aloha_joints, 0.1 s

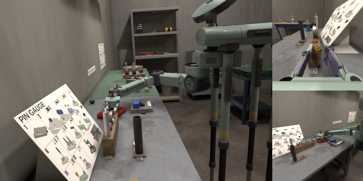R joints 54 88 -98 103 -5 51 -96, 682 212 87, -18 98 -9, 98 18 0, 24. Torso joints 610. Base. Camera 371 1189 446, 17 -95 -25, -99 -16 -7
[0.951, 1.530, -1.714, 1.790, -0.081, 0.898, -1.668, 0.20, 0.610, 0.000, 0.000, 0.000]

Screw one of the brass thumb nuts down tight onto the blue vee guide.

[0.952, 1.568, -1.700, 1.799, -0.047, 0.897, -1.651, 0.12, 0.608, 0.000, 0.000, 0.000]
